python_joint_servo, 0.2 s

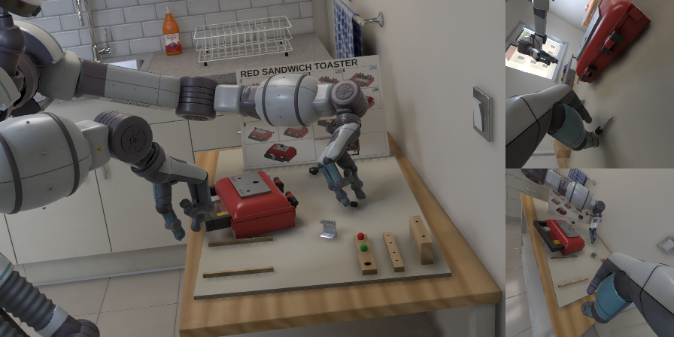R joints 87 92 -63 134 89 -51 0, 518 -330 179, 0 0 -100, 74 67 0, 7, tips 22 39 153, 24 78 155, 8 54 93. L joints 92 25 -61 59 111 -80 -124, 867 53 45, 33 -43 -84, 73 68 -7, 15, tips 21 -35 156, 22 -88 158, 9 -55 93. Torso joints 434. Base. Camera 729 -1576 754, -5 93 -35, 99 2 -11
right.servo_j([1.526, 1.604, -1.092, 2.331, 1.553, -0.883, -0.002])
right.gripper.move(0.007)
right.move_thumb(0.022, 0.039, 0.153)
right.move_index(0.024, 0.078, 0.155)
right.move_middle(0.008, 0.054, 0.093)
left.servo_j([1.601, 0.439, -1.057, 1.023, 1.937, -1.404, -2.158])
left.gripper.move(0.015)
left.move_thumb(0.021, -0.035, 0.156)
left.move_index(0.022, -0.088, 0.158)
left.move_middle(0.009, -0.055, 0.093)
torso.move(0.434)
base.move(0.000, 0.000, 0.000)

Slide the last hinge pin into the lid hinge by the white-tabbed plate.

right.move_index(0.023, 0.078, 0.155)
right.move_middle(0.008, 0.054, 0.092)
left.gripper.move(0.077)
left.move_thumb(0.022, 0.010, 0.153)
left.move_index(0.022, -0.126, 0.154)
